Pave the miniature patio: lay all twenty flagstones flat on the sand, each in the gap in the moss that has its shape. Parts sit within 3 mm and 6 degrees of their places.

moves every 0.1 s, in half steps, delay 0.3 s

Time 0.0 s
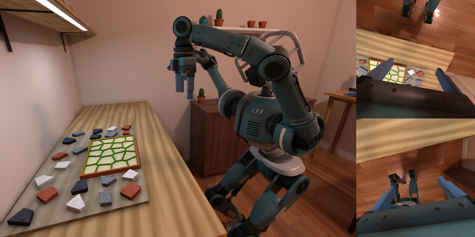C522 R511557481500600501468499595110e550518543 L505539404499600500532500405110e573511385

hold
R500496500 L500496500
R500484500e500484500 L500484500e500484500
R500468500e500466500 L500468500e500466500
R500456500e500456500 L500456500e499458502
R500448500e501456496 L500448500e496460505
R500452500e501458498 L500454500e497462503
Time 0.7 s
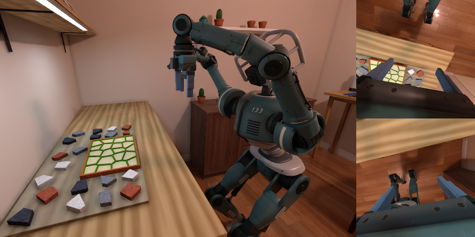C522 R511554481500600501468499595110e550516543 L505536404500600500532500405110e573510386

R500458500e500460500 L500458500e498462499
R500462500e500460500 L500462500e501460498
R500460500e500460500 L500460500e500460500
R500464500e500462500 L500462500e500460500
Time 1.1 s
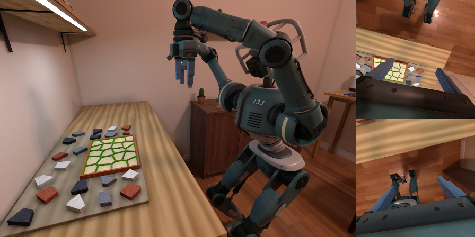C522 R511544481500600501469499595110e550507543 L505526404499600500532500405110e572501386

R500464500e499462502 L499464502e500460500
R500470500e499462504 L499470502e504458495
R500482500e499474504 L500482500e506466494
R500496500
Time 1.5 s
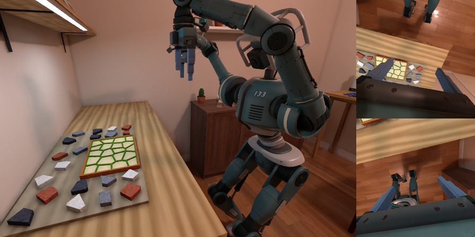C522 R511536481500600501468499595110e550498543 L505518404499600500532500405110e572492386

hold
hold
hold
hold
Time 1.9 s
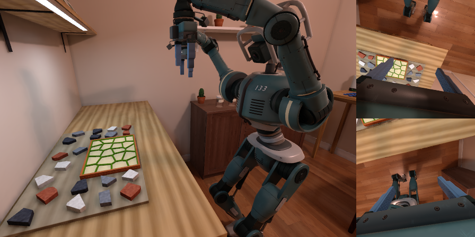C522 R511532481500600501468499595110e550492543 L505514404500600500532500405110e573486385

B500500498
B501501492
B503502485
B504503477
B505504469
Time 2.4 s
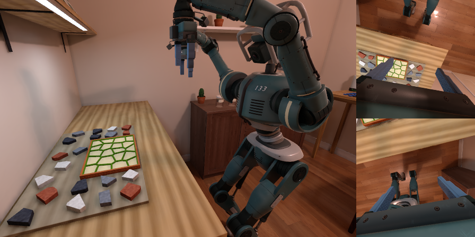C522 R511532481500600501469499595110e550493543 L504514404499600500531500405110e573486385

B506505462
B507505455
B508506449
B509507443
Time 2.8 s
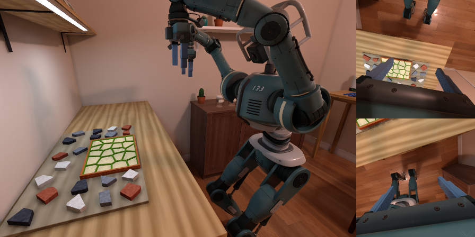C522 R513532487500600501477499597110e555493545 L500514411499600500524500403110e567486386

B510508437
B511508433
B511508429
B512508425
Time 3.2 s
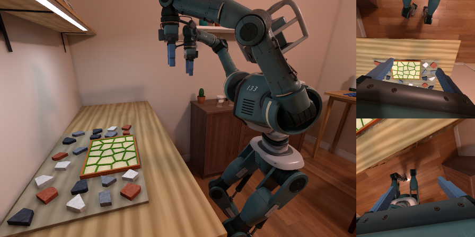C522 R517532497501600501490500600110e568493549 L493514424500600500510500401110e556486390

B513509422
B513510420
B513510418
B513509418
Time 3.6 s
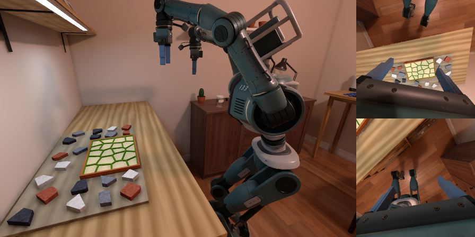C522 R525532512501600500512500599110e587493551 L486514445500600500488500401110e540486399

B513509418
B513509419
B513509420
B513509422
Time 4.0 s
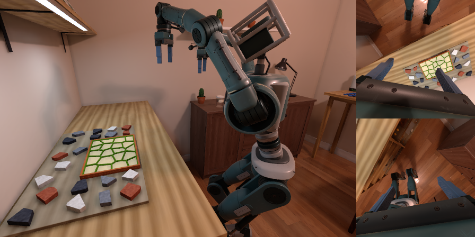C522 R540532527501600500539500592110e608493548 L485514473500600500461500408110e525486412

B512509425
B512509428
B511508433
B510507437
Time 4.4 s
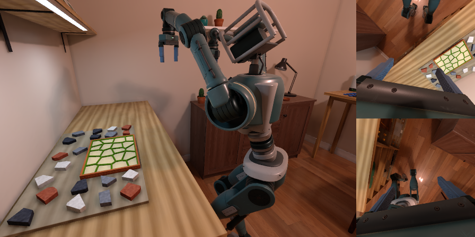C522 R556532536501600500560500580110e628493541 L489514498500600500440500420110e514486429

B509507444
B508506450
B507505455
B506504462
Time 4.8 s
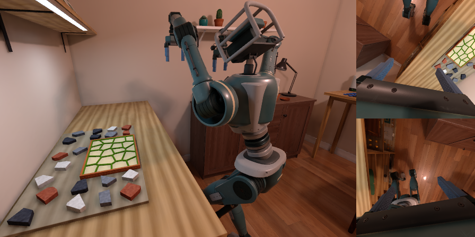C522 R571532541501600500575500566110e643493530 L498514517500600500425500434110e508486445

B505504469
B503503477
B502502485
B501501492
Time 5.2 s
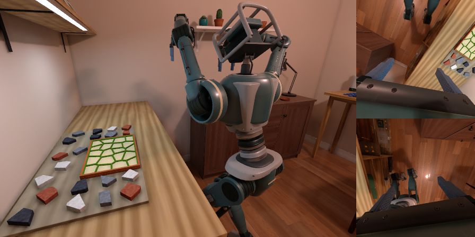C522 R581532542501600500583500556110e651493522 L505514528500600500417500444110e506486456

hold
hold
hold
hold
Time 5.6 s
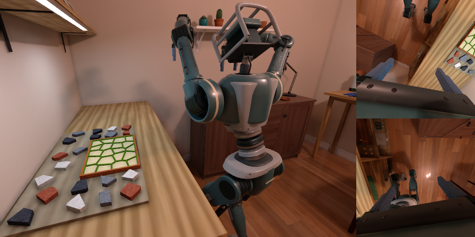C522 R584532542501600500585500552110e654493519 L508514531500600500415500447110e506486460

hold
L497502501
L486506504501498498500
L470516509501496496500e471512505
L449528514502494494500e451522508
L426540519503490492500e435532511
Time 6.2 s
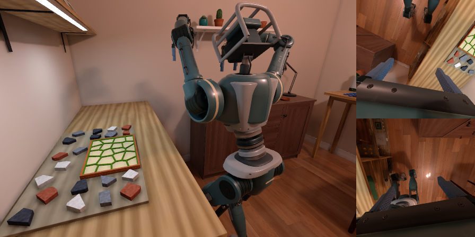C522 R584532542501600500585499552110e654493519 L508514531500600501415500447110e505486460

L407552519503486491500e421544509
L386568518504482489500e409556507
L371584513504476489500e404568501
L354600505503472491500e399582493
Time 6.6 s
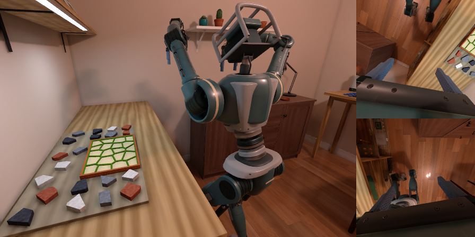C522 R584532542501600500585499552110e654493519 L499519533503600502417504444110e496490462

L344612491503468492500e403590481
L336626473501462496500e405598469
L336632454500460500500e415600458
L341632435497458501500e428596450
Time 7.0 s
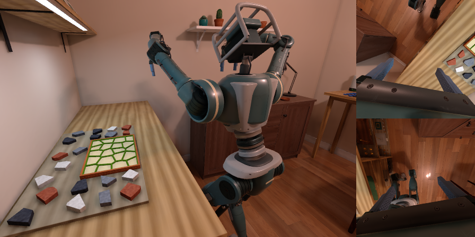C522 R584532542501600500585499552110e654493518 L473535536511599505428512432110e475505462

L347630416494458504500e441590444
L364618405493460508500e451582439
L382604400492464510500e462570438
L401588401490468509500e473556444
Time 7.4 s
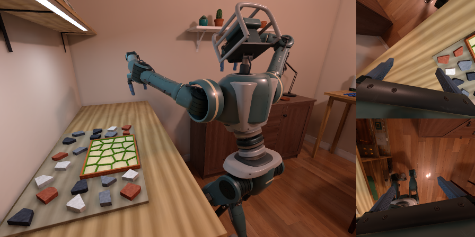C522 R584532542501600500585499552110e654493519 L437563528512599509451514414110e456527454

L422568412490474509500e482544454
L444548430493480508500e486528466
L466526457496488505500e492516480
L488510481
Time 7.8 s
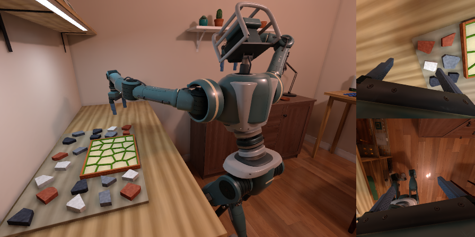C522 R584532542501600500585499553110e654492519 L406591504504600504480505402110e448543441

L498502495
hold
hold
hold
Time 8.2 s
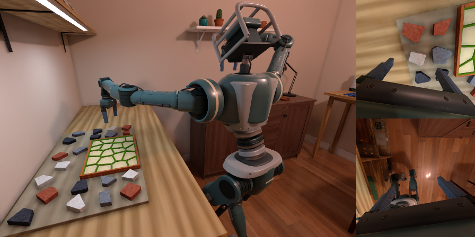C522 R584532542501600500585499553110e654492519 L398598493500600501491501400110e446547435

hold
L502516501498500499492
L500534500
L499550502
L499552502500500500492
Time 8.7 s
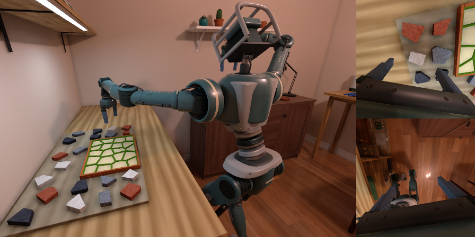C522 R584532542501600500585499552110e654492519 L398598493500600501490501400110e446547435

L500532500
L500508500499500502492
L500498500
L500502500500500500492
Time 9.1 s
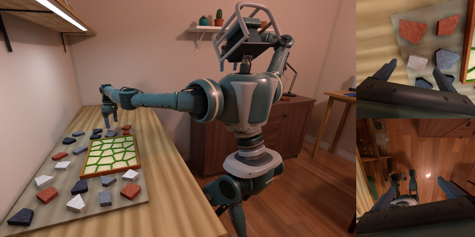C522 R584532542501600500585499552110e654492519 L398607494500600500490500400094e446551436

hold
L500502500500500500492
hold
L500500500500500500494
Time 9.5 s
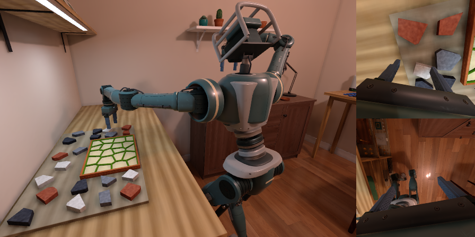C522 R584532542501600500585499552110e654492519 L398609493500600500490500400078e446552436

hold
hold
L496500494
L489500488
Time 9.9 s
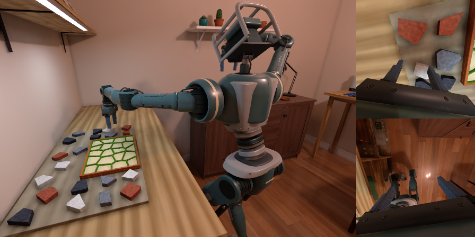C522 R584532542501600500585499552110e654492519 L398609493500600500490500400064e446552436

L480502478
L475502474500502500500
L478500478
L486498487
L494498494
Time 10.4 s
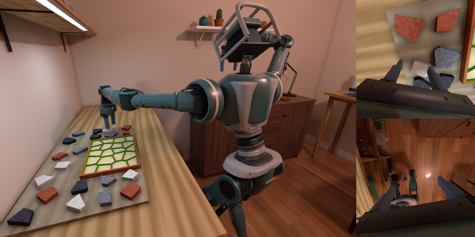C522 R584532542501600500585499552110e654492519 L396609491500600500490500400064e446552435

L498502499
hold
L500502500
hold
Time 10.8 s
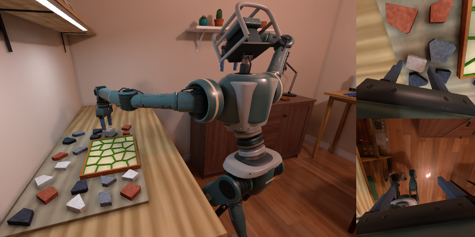C522 R584532542501600500585499552110e654492519 L392609487500600500490500401064e446552435

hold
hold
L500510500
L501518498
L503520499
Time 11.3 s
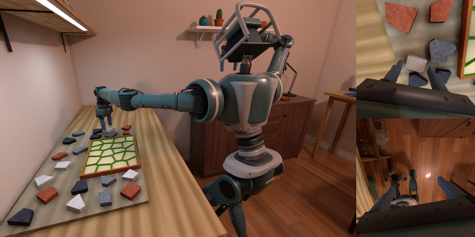C522 R584532542501600500585499552110e654492519 L392609487500600500489500401064e446552435

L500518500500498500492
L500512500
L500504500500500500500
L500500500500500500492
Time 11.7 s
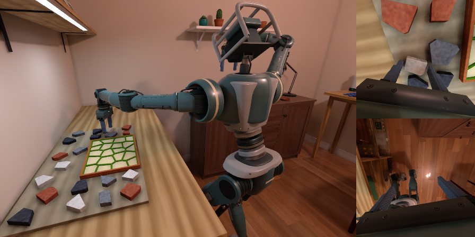C522 R584532542501600500585499552110e654492519 L392613487500600500490500401064e446553435

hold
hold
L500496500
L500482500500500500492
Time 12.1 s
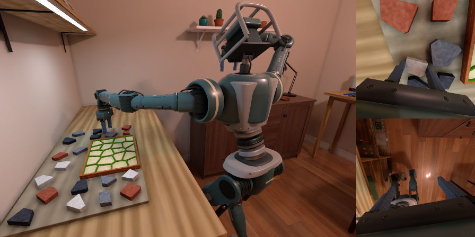C522 R584532542501600500585499552110e654492519 L392614487500600500490500400053e446554435

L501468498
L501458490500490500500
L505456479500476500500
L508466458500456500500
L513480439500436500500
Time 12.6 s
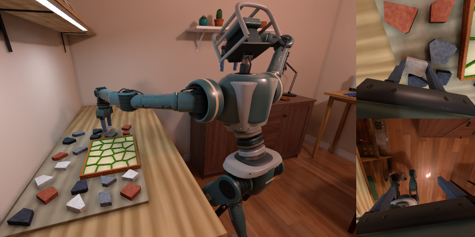C522 R584532542501600500585499552110e654492519 L392609487500600500491500400053e446552434

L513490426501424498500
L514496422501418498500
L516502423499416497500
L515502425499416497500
